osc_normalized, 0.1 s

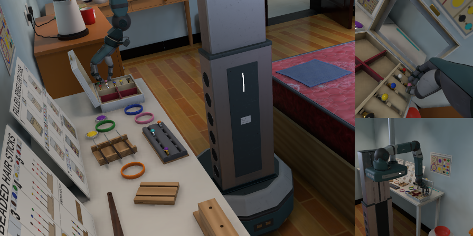R 48 510 52, 0 0 -100, 0 100 0, 14, tips 15 33 124, 24 61 126, 7 63 125. Base. Camera -1456 618 615, 85 -22 -47, -31 -94 -14

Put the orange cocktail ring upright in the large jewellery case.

[0.001, 0.002, 0.059, 0.000, 0.000, 0.000, 0.71, 0.000, 0.000, 0.000, 0.000, 0.000, 0.000, 0.000, 0.000, 0.000, 0.000, 0.000, 0.000]
